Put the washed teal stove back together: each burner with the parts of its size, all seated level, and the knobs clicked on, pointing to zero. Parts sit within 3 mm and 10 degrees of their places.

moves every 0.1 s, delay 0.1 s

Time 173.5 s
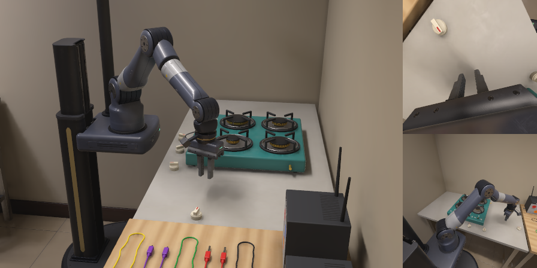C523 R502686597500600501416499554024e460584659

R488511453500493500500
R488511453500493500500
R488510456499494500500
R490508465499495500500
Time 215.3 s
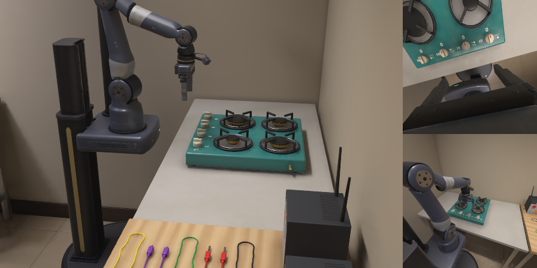C523 R485646696500600500485500401110e411553720

hold
hold
hold
hold
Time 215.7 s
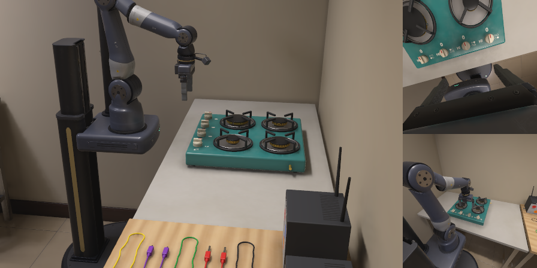C523 R485646696500600500485500401110e412553720

hold
hold
hold
hold
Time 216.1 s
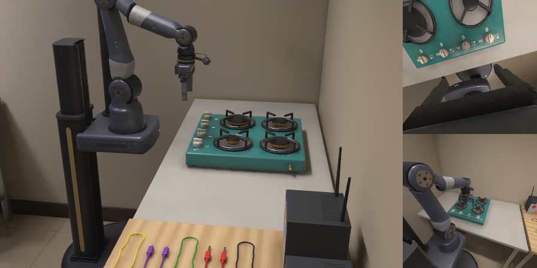C523 R485646696500600500485500401110e412553720

done
